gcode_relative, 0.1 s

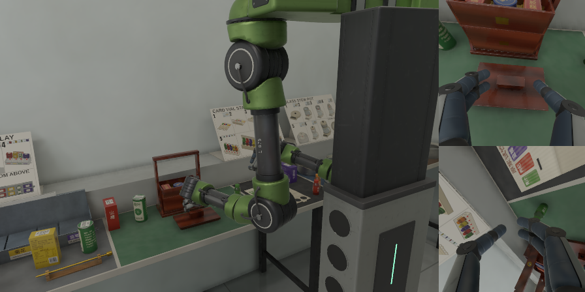R 610 -76 175, 67 14 -73, -71 39 -58, 18, tips 0 -18 146, 12 17 147, -12 17 147. L 520 247 80, 73 0 -68, 0 -100 -1, 73, tips 0 46 145, 12 -44 147, -12 -44 146. Base. Camera -577 626 664, 88 -39 -27, -42 -91 -4

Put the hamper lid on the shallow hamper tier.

T1 G91 G1 X0.2 Y-10.0 Z-1.6 A-0.1 B-0.3 C-0.3 S17.9
T2 G91 G1 X0.0 Y0.0 Z0.0 A0.0 B0.0 C0.0 S73.3
